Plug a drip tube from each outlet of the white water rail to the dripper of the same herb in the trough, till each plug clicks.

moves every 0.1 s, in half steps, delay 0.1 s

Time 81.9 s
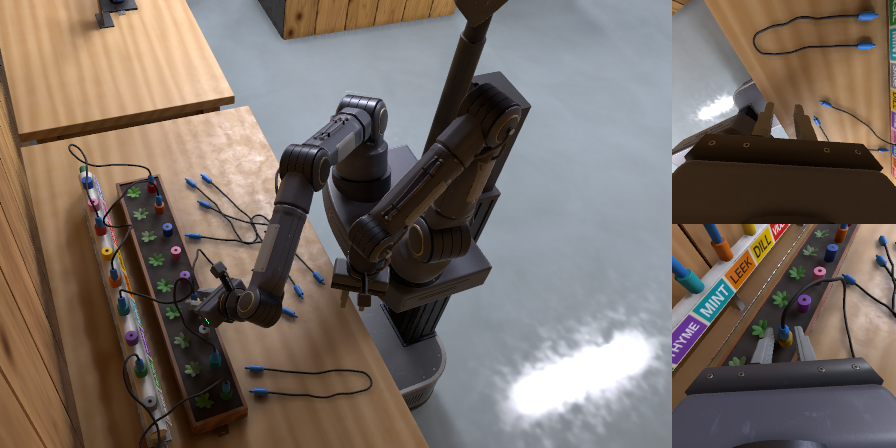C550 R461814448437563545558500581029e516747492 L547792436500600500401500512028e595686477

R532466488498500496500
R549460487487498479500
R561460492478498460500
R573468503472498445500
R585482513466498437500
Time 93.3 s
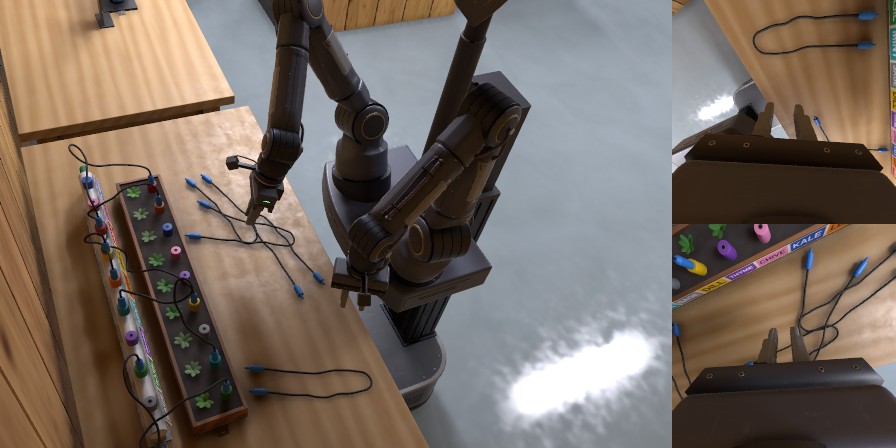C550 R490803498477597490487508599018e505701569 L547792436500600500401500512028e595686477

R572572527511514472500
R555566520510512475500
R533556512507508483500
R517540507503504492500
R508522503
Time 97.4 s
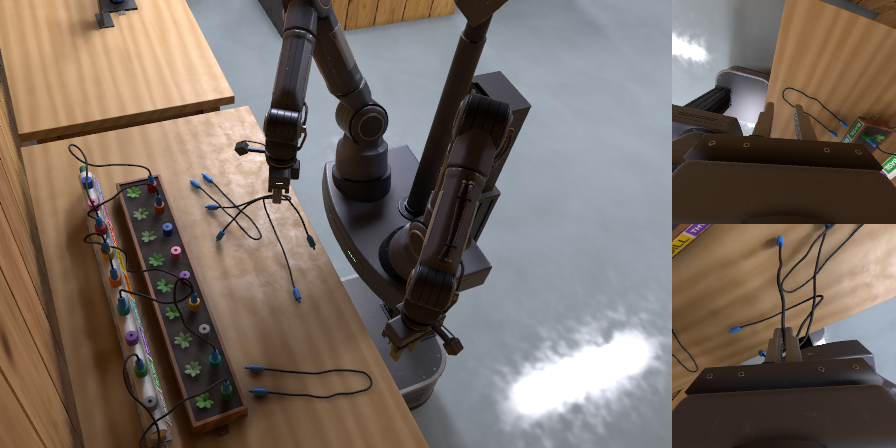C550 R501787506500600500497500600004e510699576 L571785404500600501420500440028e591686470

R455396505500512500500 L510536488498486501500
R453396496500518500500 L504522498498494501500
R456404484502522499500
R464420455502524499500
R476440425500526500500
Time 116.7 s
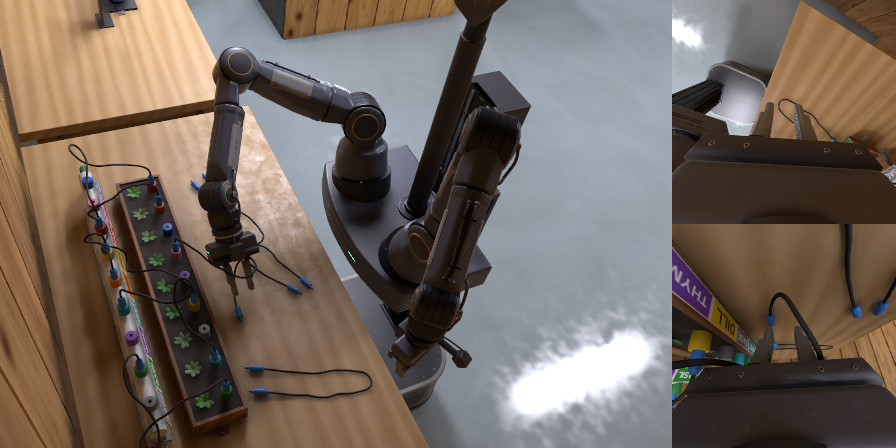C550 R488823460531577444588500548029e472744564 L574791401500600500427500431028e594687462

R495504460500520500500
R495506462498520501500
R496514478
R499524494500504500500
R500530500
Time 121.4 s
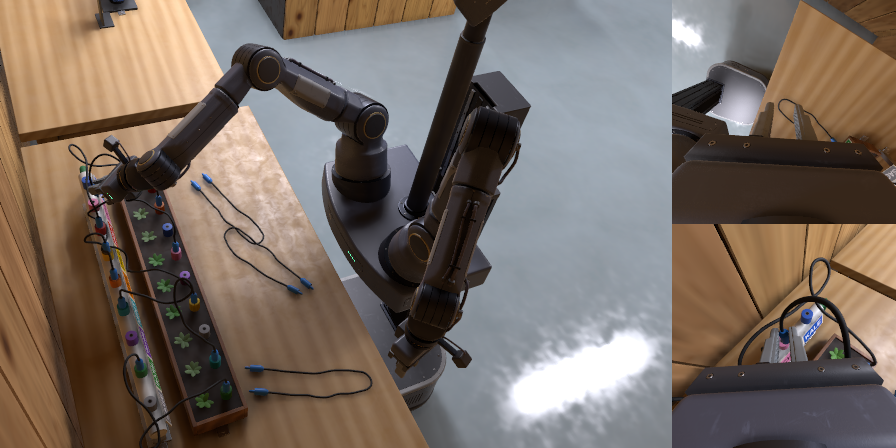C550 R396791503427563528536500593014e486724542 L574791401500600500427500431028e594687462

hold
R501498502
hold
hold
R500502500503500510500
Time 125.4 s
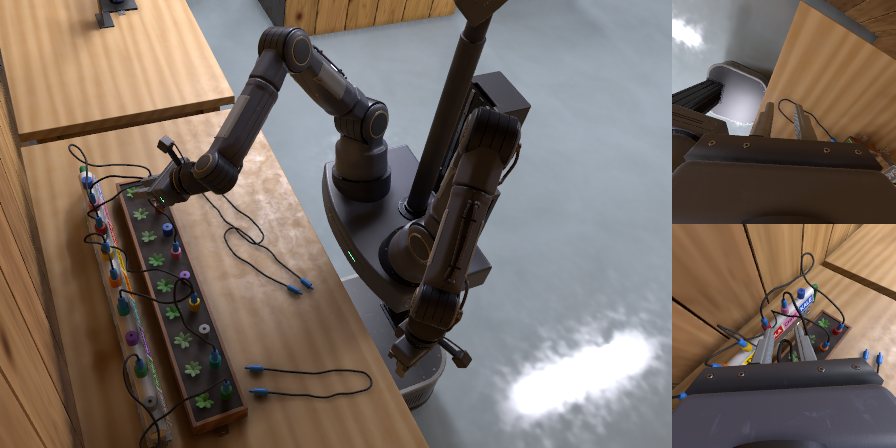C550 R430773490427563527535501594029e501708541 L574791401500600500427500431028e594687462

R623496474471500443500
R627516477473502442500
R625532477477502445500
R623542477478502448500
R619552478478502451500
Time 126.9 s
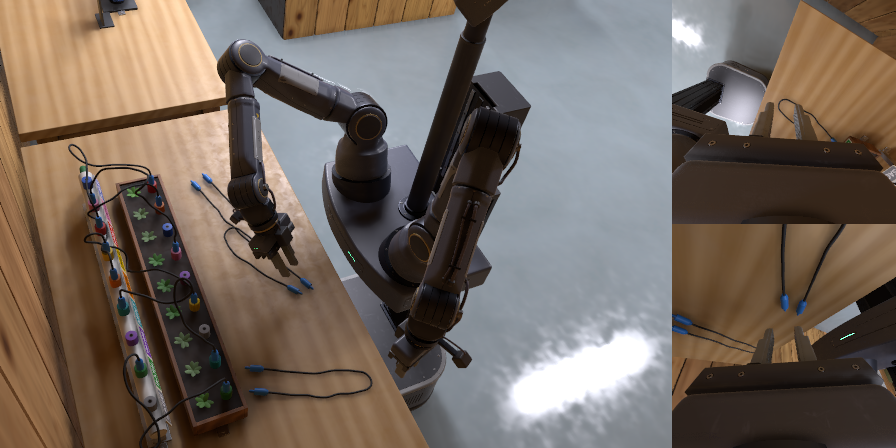C550 R515815472550583474544501590029e476734558 L574791401500600500427500431028e594687462

R515542499494502487500
R507522501498500496500
hold
R501500502
R501500502
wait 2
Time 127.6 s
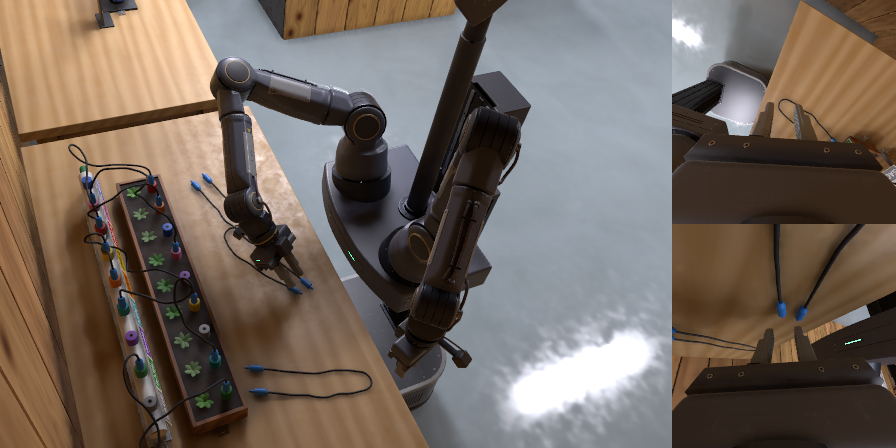C550 R518822471558576471545500589029e471748559 L574791401500600500427500431028e594687462

R497518499501502502497
R496536497
R499540498
R501536502
R501526502
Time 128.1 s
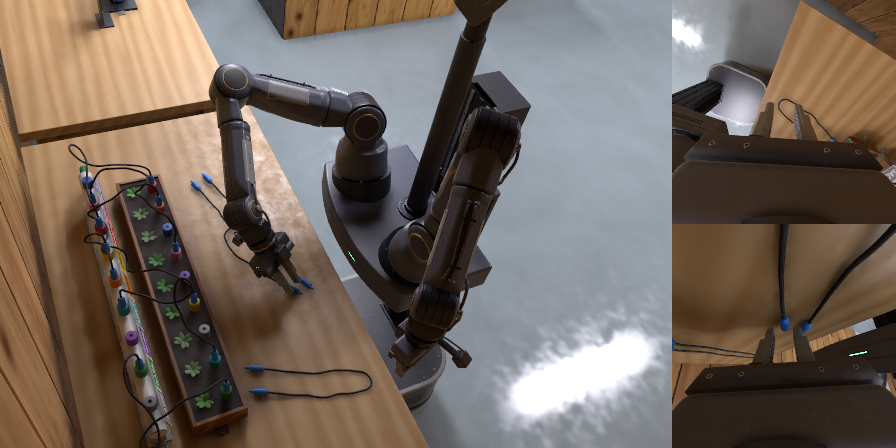C550 R517829470557577471546500589026e470751558 L574791401500600500427500431028e594687462

R501514502
R501506502
R501502502500500500474
R502500504
hold
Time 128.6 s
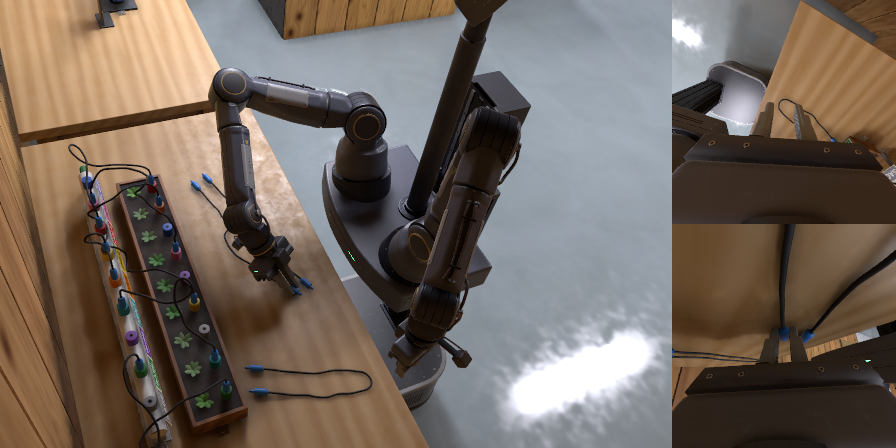C550 R517832470557577471546500589014e470754557 L574791401500600500427500431028e594687462

hold
hold
R500480504502500504500
R497456504504500509500
R488438499512500523500
R479430497520500539500
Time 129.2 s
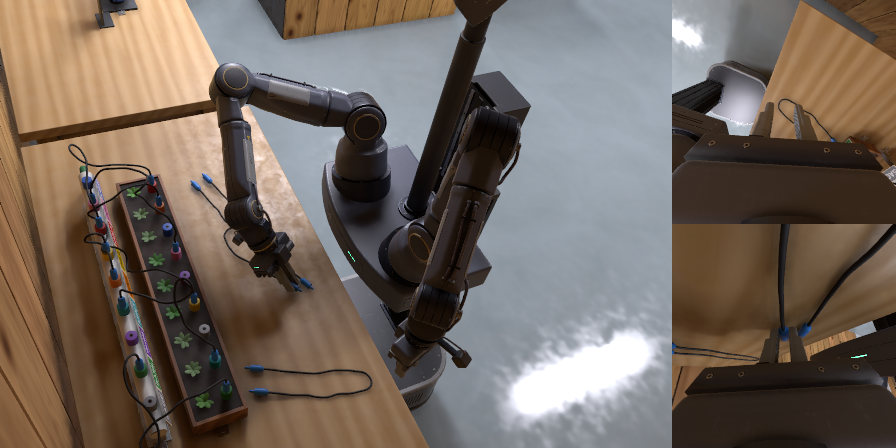C550 R517828471554579472546500589014e471748557 L574791401500600500427500431028e594687462

R465428497526500552500
R455434496528498560500
R444438495526496565500
R436442497523494569500
R429450497522492567500
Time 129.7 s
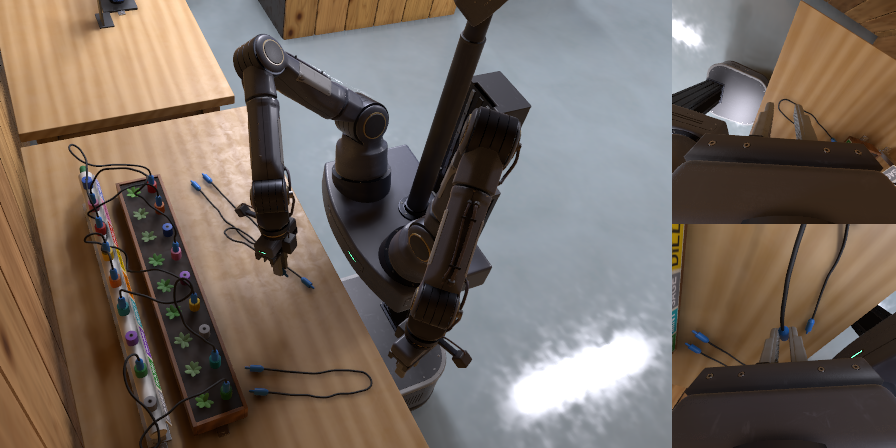C550 R506810470510599493544502590014e489718544 L574791401500600500427500431028e594687462

R424458496524490566500
R420466493526490565500e546492436
R417470495527488567500
R415478496529488566500
R411486496526486561500
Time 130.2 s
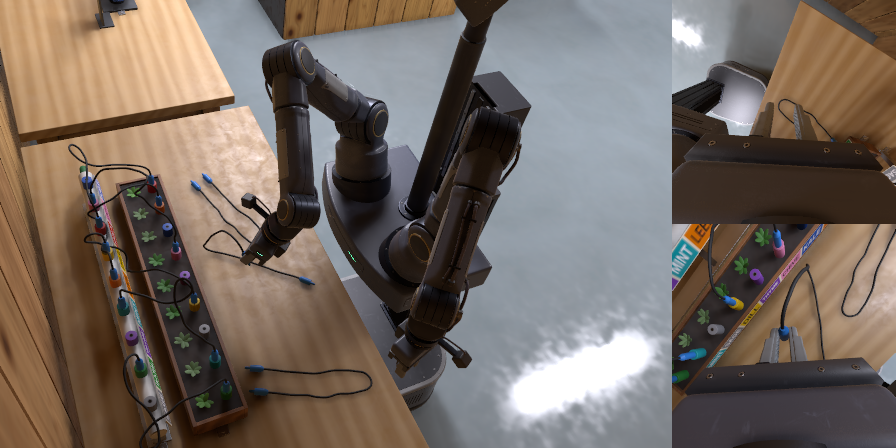C550 R485799468451586514534504594014e504711528 L574791401500600500427500431028e594687462

R398496493519482542500
R392508494510478520500
R407526497504478507500
R430538499501480502500
R457542499500486500500
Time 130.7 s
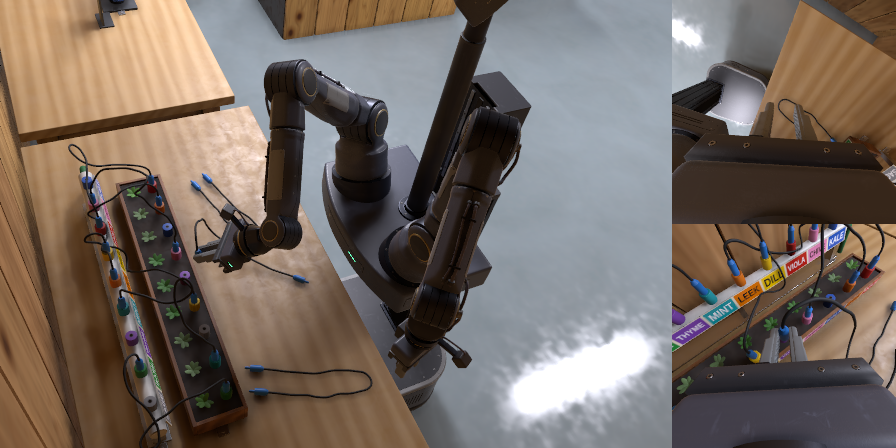C550 R459799466423563514517500598014e504716522 L574791401500600500427500431028e594687462

R479540502500492500500
R495524503
hold
hold
hold
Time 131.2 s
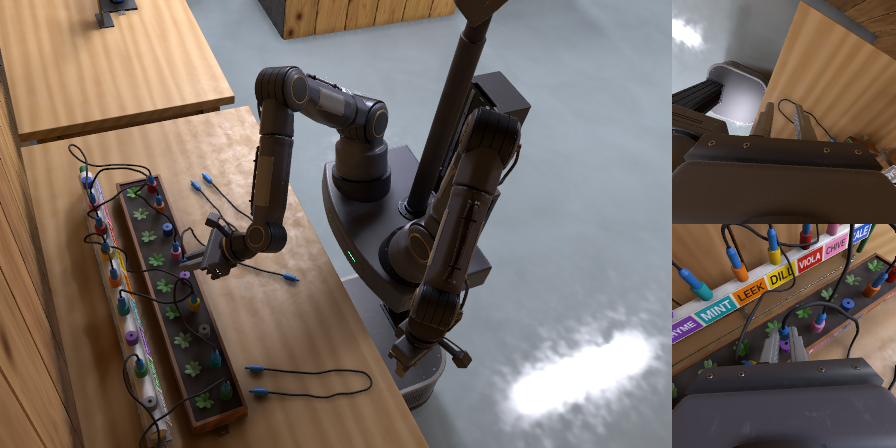C550 R453806466422562508510500599014e501720521 L574791401500600500427500431028e594687462

hold
hold
R499500503
R500500504
hold
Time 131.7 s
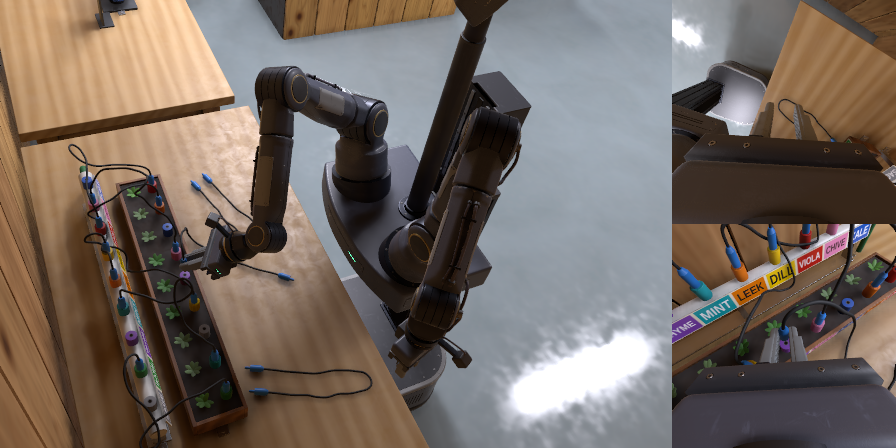C550 R453806466423563508511500599014e501720521 L574791401500600500427500431028e594687462

hold
hold
R501510502
R501522502
R499524503501500502500
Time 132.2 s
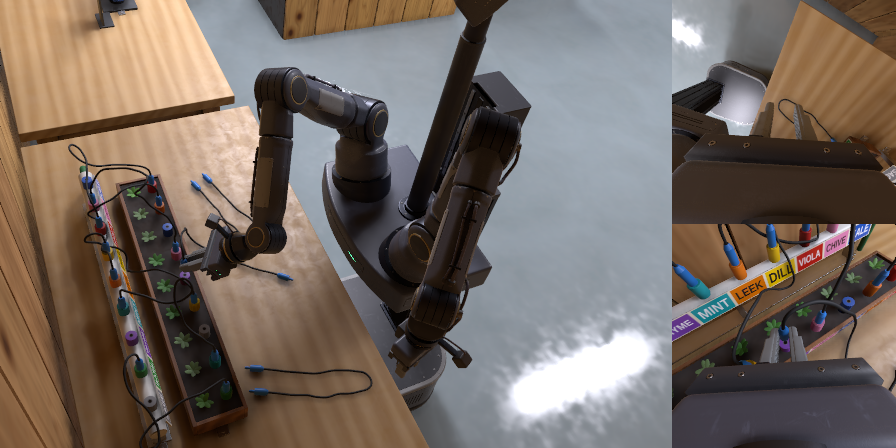C550 R453808466423563508510500599014e500720521 L574791401500600500427500431028e594687462

R501520502
R501520502
R501522502499500498500
R502532504499498494500
R504538503498498492500
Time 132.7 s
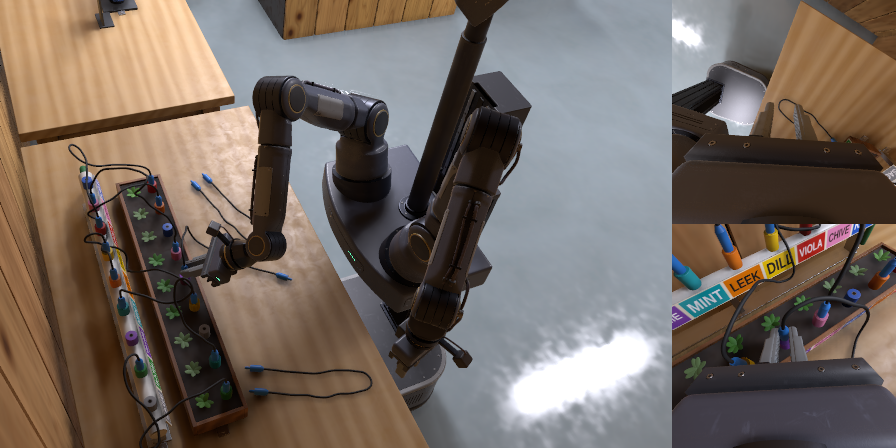C550 R453813466422562509511499599014e500724518 L574791401500600500427500431028e594687462

R505544502499500489500
R505544502500500487500
R505546502
R505544502
R504532503500498491500
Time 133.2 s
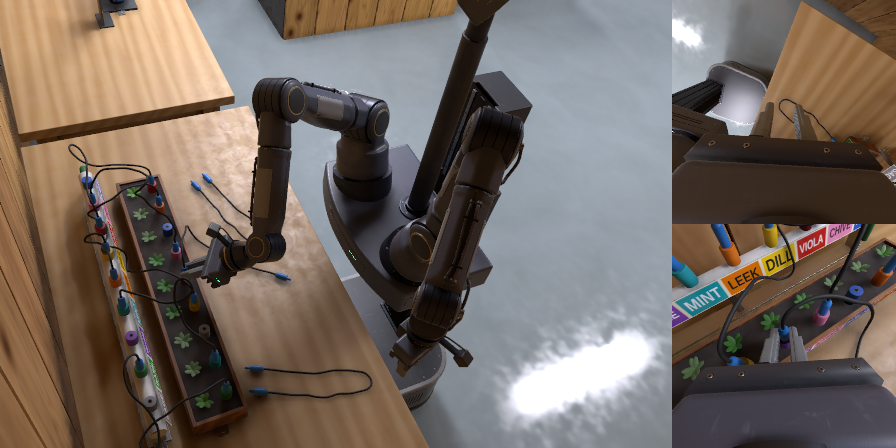C550 R453815466422562509511500599014e499725518 L574791401499600500427500431028e594687461

R504518503501498493500
R502506504501498497500
R501496502
R501494502
R501494502500500500500
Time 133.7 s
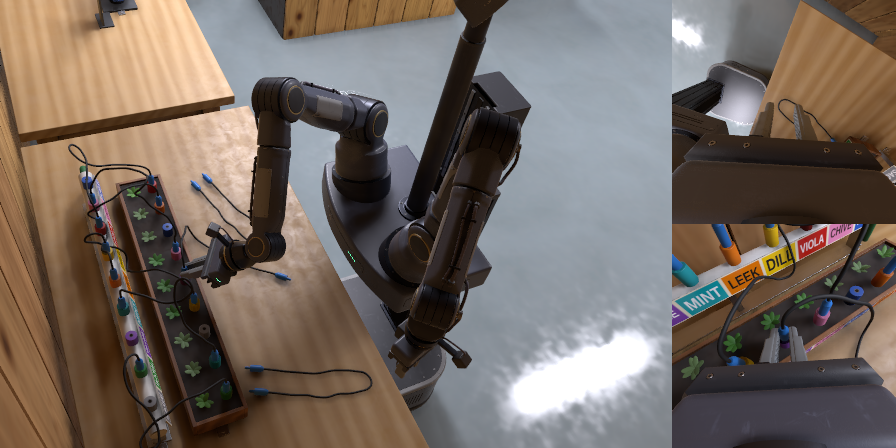C550 R453815466422563508510500599014e499724518 L574792401500600500427500431028e594687462

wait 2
R501496502500500500516
R501498502
hold
R503498501
R505498502
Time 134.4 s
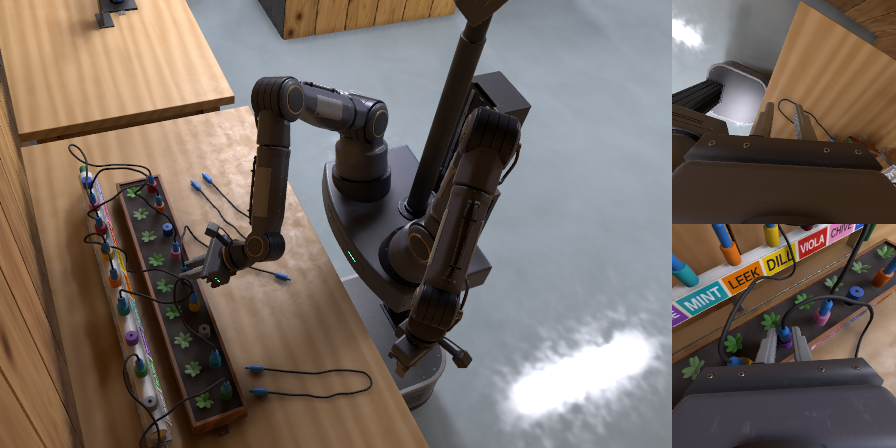C550 R453814466423563508510500599029e499724518 L574791401500600500427500431028e594687462

R508494503
R521480503
R538466504498500496500
R555458506491500478500
R570458510487502455500
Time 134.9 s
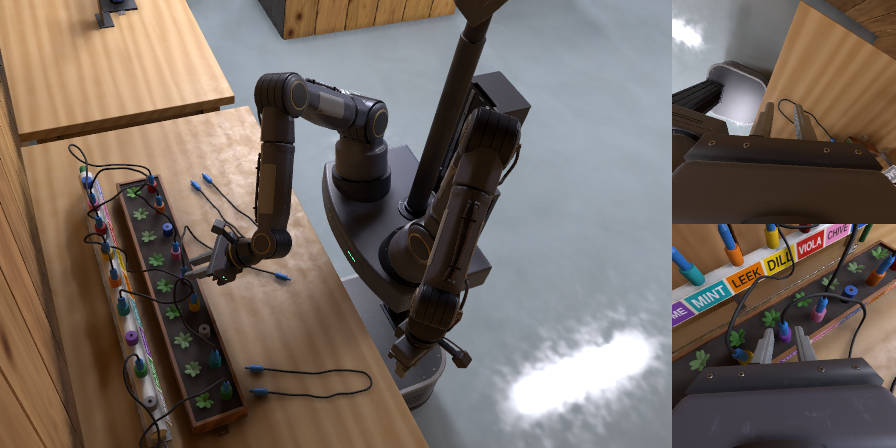C550 R457810466423564508510500599030e501721520 L574791401500600500427500431028e594687462

R579470519481504440500
R589482525478504430500
R596496530480504425500
R595508533483506426500e453516584
R598520534484508423500
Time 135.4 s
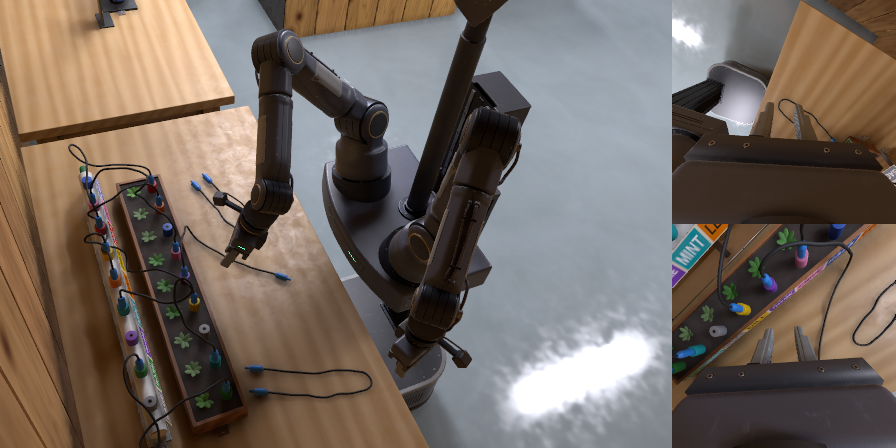C550 R479804470467594496516510598030e496712542 L574791401500600500427500431028e594687462

R595530533486508422500
R589538531487508421500
R579544528489506425500
R564546520492504430500e429616542
R542542512495504445500e438628533
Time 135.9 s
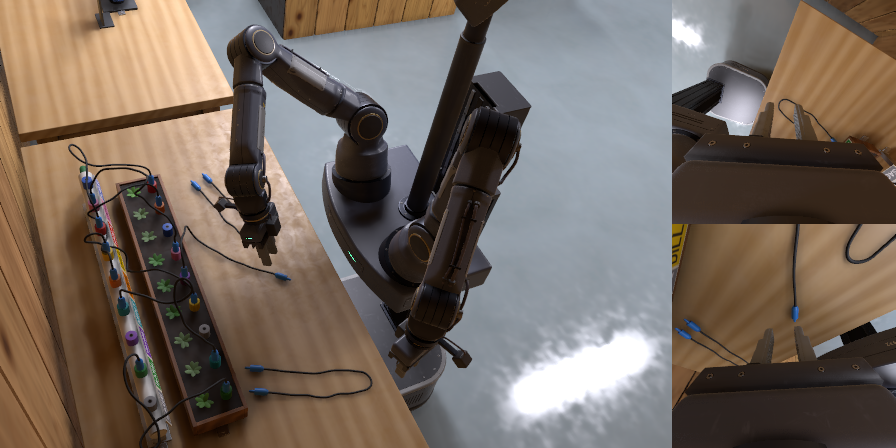C550 R504813478536592483529506595030e480727560 L574791401500600500427500431028e594687462

R524540508496504462500e454614525
R512534505499502480500e474580515
R508520503e487546506
Re496516502
R501500502
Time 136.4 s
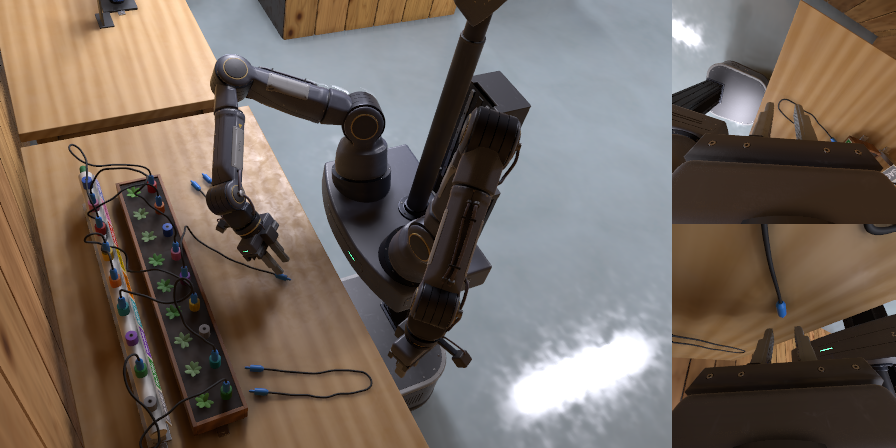C550 R510822480561576480532500595030e470752566 L574791401500600500427500431028e594687462

hold
hold
hold
R502500499
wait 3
R501516502
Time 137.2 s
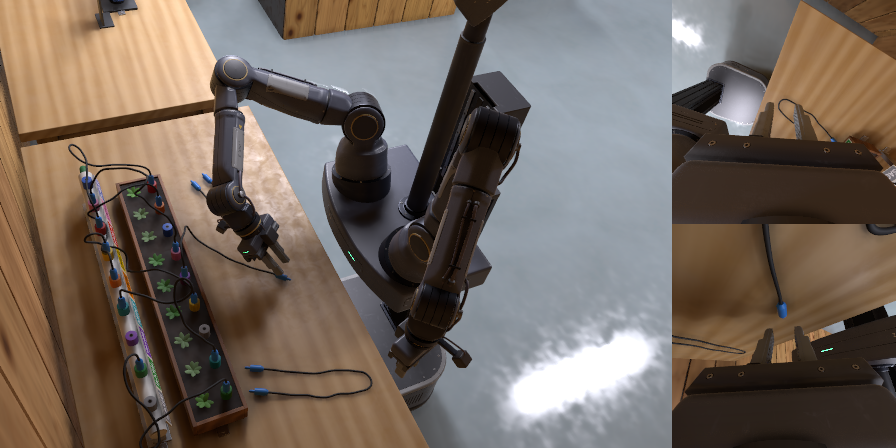C550 R510822480561577480532500595030e470752566 L574791401500600500427500431028e594687462

R500534500498498501500
R500540500
R501536502
R501526502
R501514502
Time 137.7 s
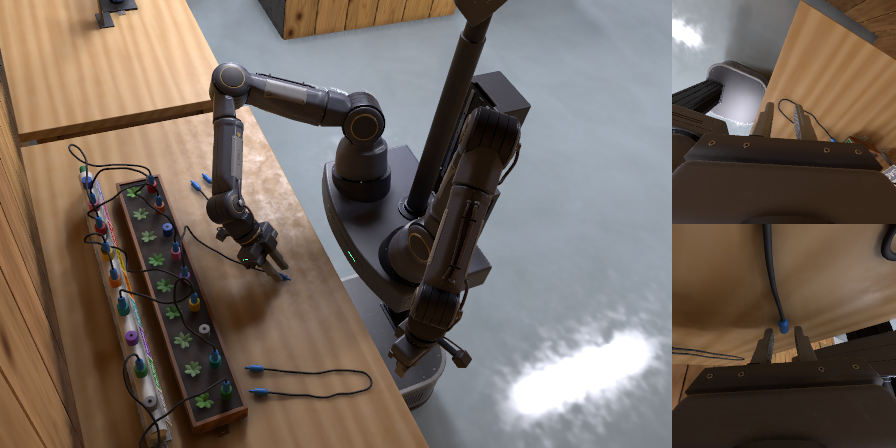C550 R510830480561577480531500595030e469757564 L574791401500600500427500431028e594687462

R501506502
R501502502
R501500502500500500470
hold
hold
hold
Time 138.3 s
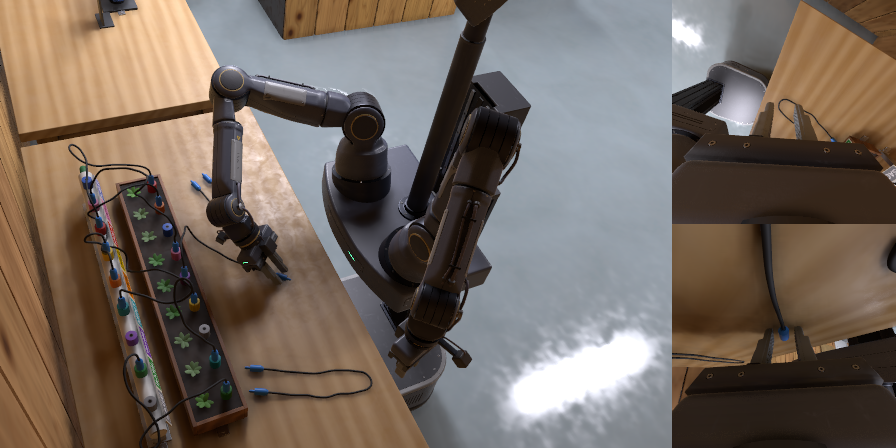C550 R510832480561576480531500595028e469758564 L574791401500600500427500431028e594687462

hold
hold
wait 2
R499480498499500503500
R496456496502500508500
R487434488507500523500
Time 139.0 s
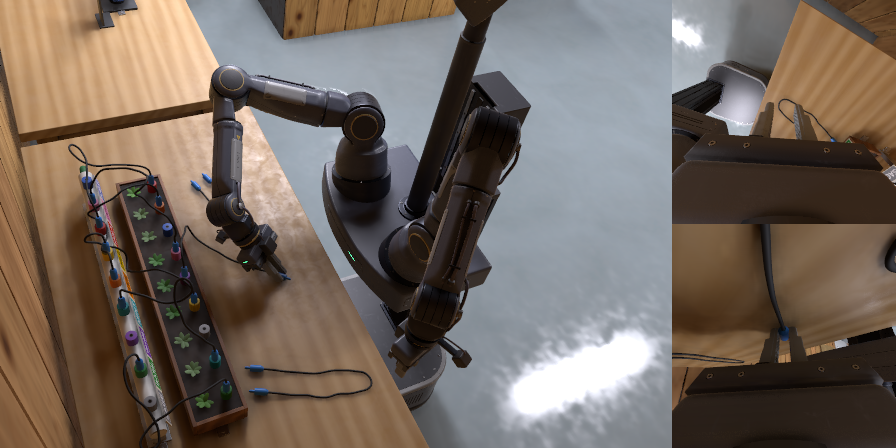C550 R510832480561577480531500595014e469757564 L574791401500600500427500431028e594687462

R476422479513500538500
R462414465516500555500
R449414456517500565500
R437418446512496568500
R429422439505490569500
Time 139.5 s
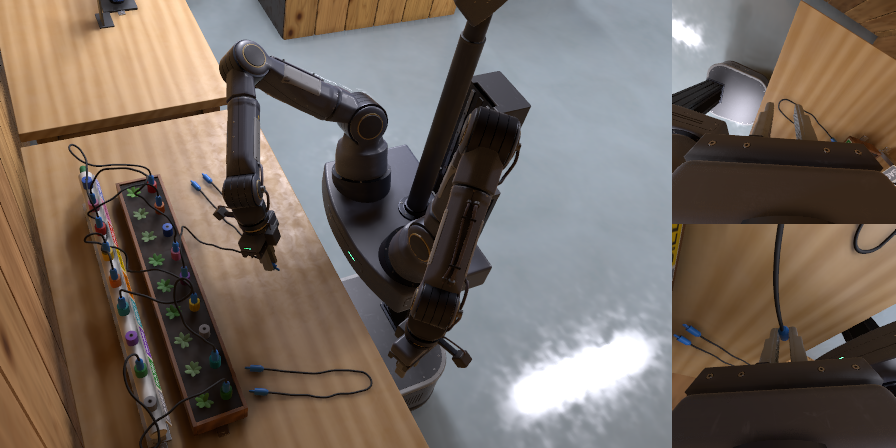C550 R501810472525596490531501595014e480728552 L574791401500600500427500431028e594687462

R422430434504484570500
R418436429504482570500
R411444426505480569500
R408450423508480570500
R408458423512478568500
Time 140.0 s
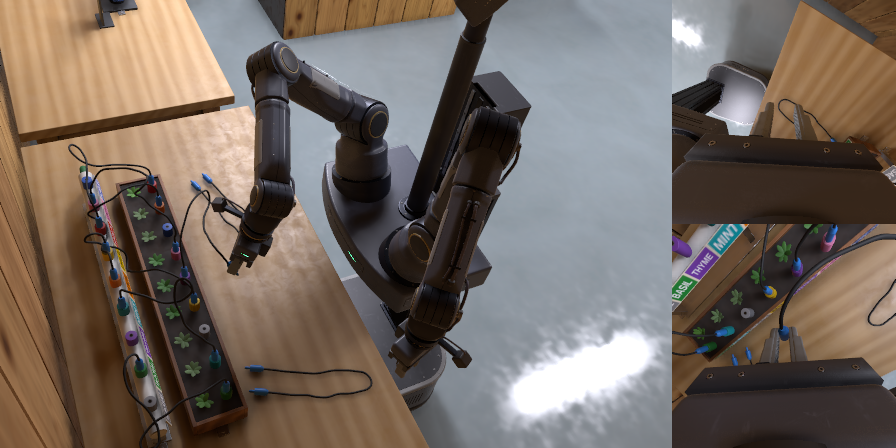C550 R479791453463593495513511599014e496717532 L574791401500600500427500431028e594687462

R407466421514476564500
R408476423511474548500
R408484423507472532500
R407496426503470514500
R410508429500468504500
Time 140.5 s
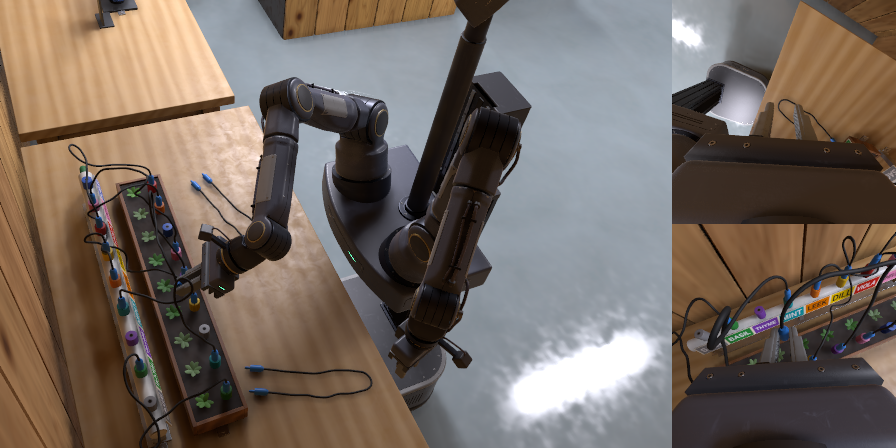C550 R453782432425565490487501599014e503724514 L574791401500600500427500431028e594687462

R423522440499468503500
R438532453499470503500
R459538471500476500500
R478540487500484500500
R492526497
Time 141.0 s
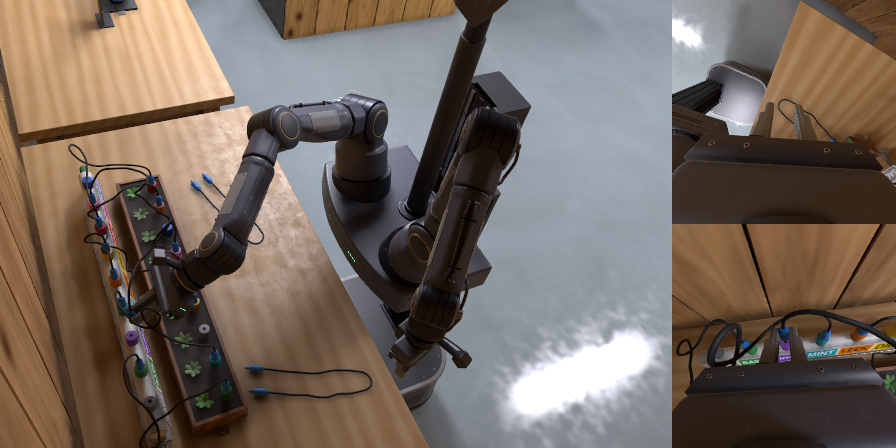C550 R435787416428563470462500592014e498739509 L574791401500600500427500431028e594687462

R499510503
R500502504
hold
hold
hold
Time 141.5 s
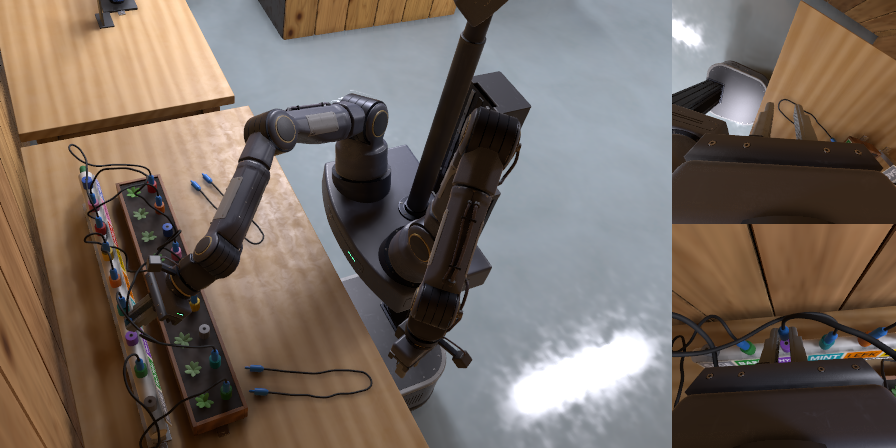C550 R434791415429563468459500591014e496740509 L574791401500600500427500431028e594687462

hold
R500498504
hold
hold
hold
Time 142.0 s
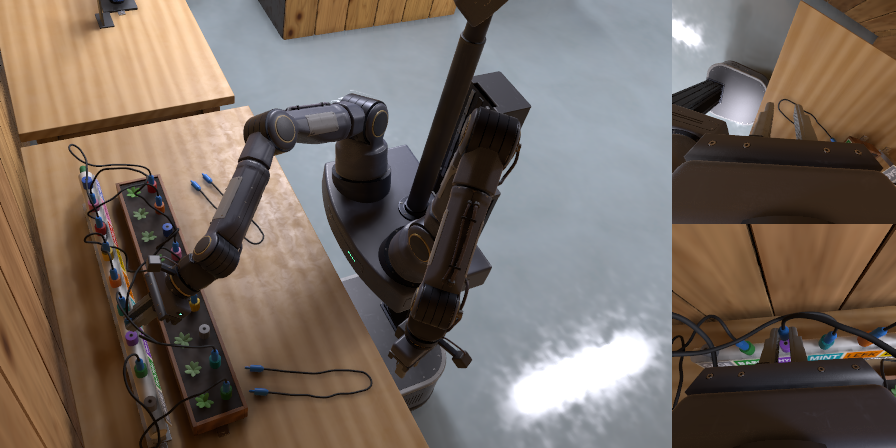C550 R434791416429563468459500591014e496740509 L574791401500600500427500431028e594687462

hold
R502512504
R502524504
R501526502
R501520502
R502520504
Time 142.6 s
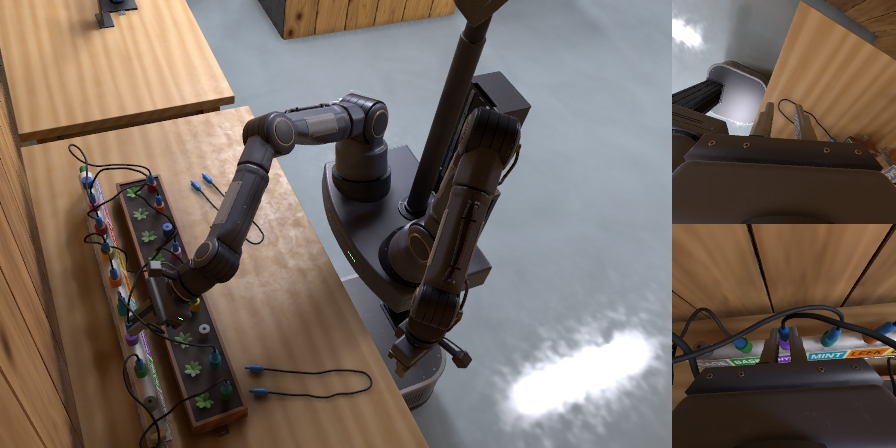C550 R434796416429563468459500591014e496742509 L574791401500600500427500431028e594687462

R502524504
R503530505502500495500
R504542504504500491500
R504548504506498490500
R507554505508498489500
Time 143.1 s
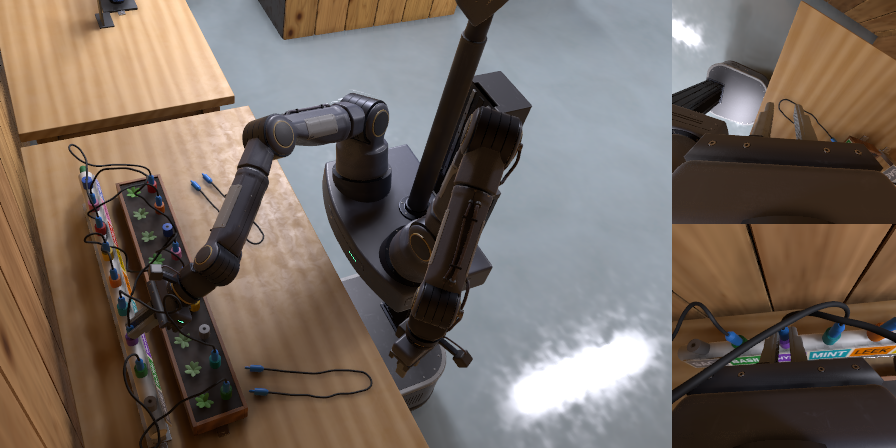C550 R434798416429563468459501591014e495743508 L574791401500600500427500431028e594687461

R507548505
R507544505
R504534504504500491500
R504520504502500495500
R504508503501500497500
R502498504500500500500
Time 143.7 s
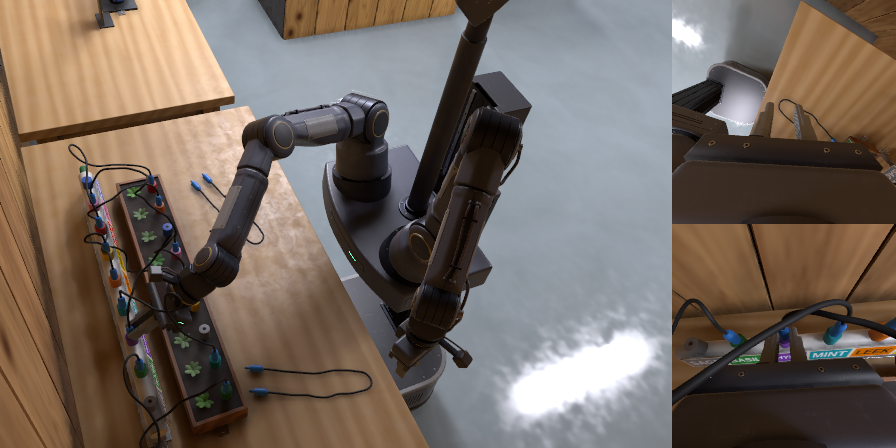C550 R434799416429563467459501591014e495744508 L574792401500600500427500431028e594687461

R502496504
R502494504
hold
hold
R502498504500500500516
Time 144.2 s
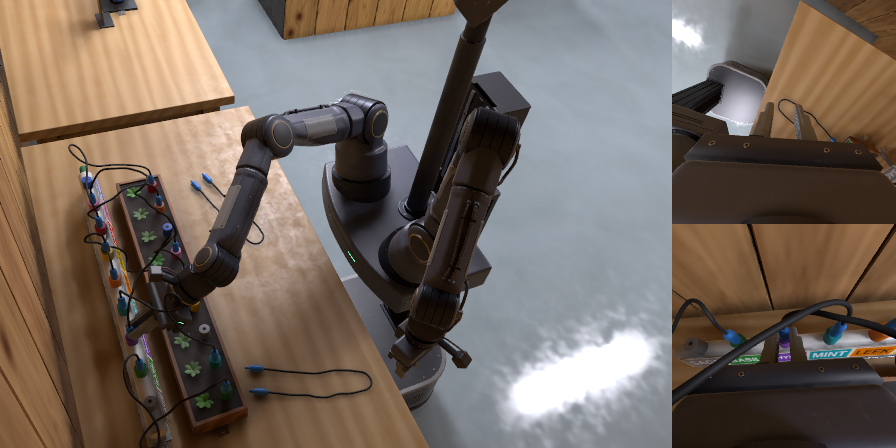C550 R434799416429563468459501591014e495743509 L574791401500600500427500431028e594687462

R502500504
hold
R504498503
R504496504
R507492505
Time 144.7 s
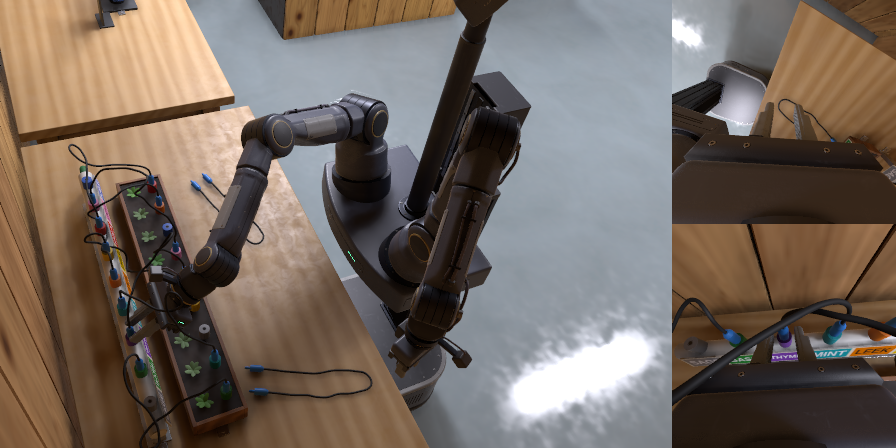C550 R434799416430563468459500591030e495743509 L574791401500600500427500431028e594687462

R520480512
R537468520
R552452528
R565440532
R575430538
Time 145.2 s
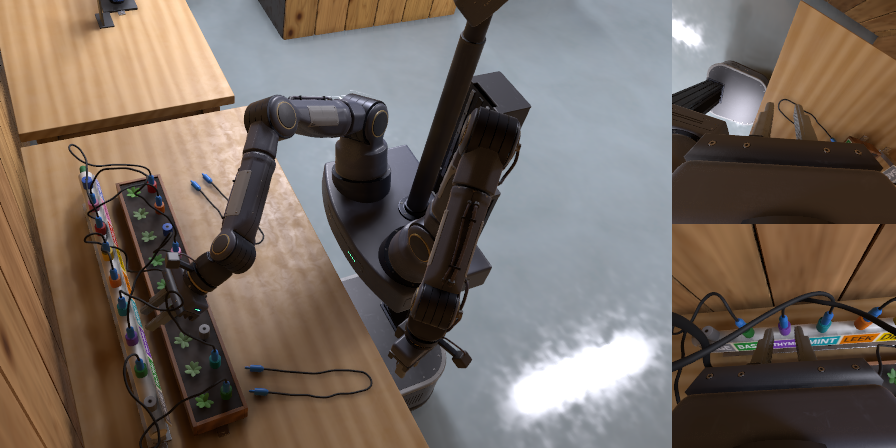C550 R443791420429563467458500591030e496734513 L574791401500600500427500431028e594687462

R582424544502498499500 L499496503
R575424556509496500500 L494484501500490509500
R558432567519494502500 L482472500500478518500
R535452583540484504500 L461468497503468528500
R514474598559476506500 L436470498506462535500e502500504
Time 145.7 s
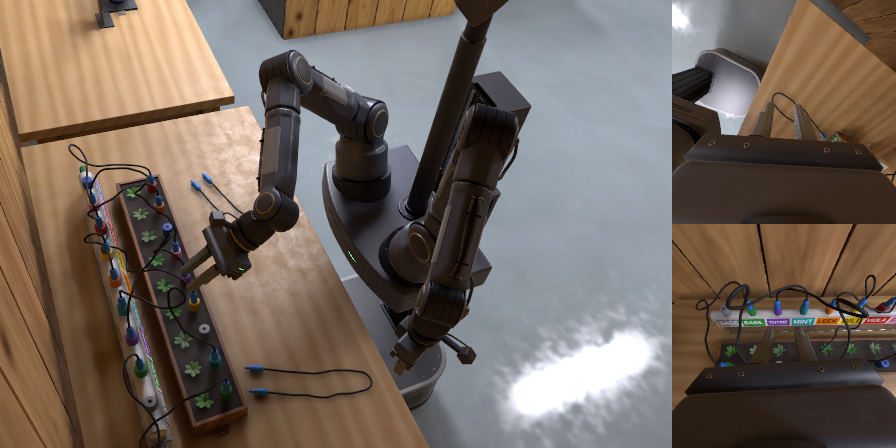C550 R462772434430565471454491588030e502715526 L571787401491600500436494424028e593687464

R498492617567472504500 L409482497512456541500e511502486
R489506626566470503500 L387498498514454542500e524504463
R483516627560470499500 L380516502516458541500
R480524626555474497500 L385530502519462538500
R479532627551474495500 L387540503521464537500
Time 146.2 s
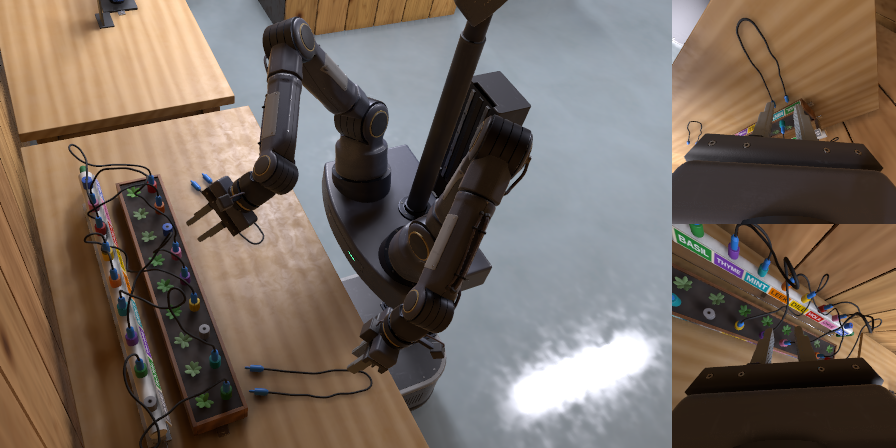C550 R461772463433573491436449558030e502706543 L546786400458591501471488405028e598688457

R480536620548474494500 L392546503519468533500
R480540615546476493500 L398552506514478524500e541578363
R480544615544478489500 L401558507507488514500e493574378
R479548614543478487500 L409566510501496506500e447560403
R478552616543476487500 L414578512e419554420
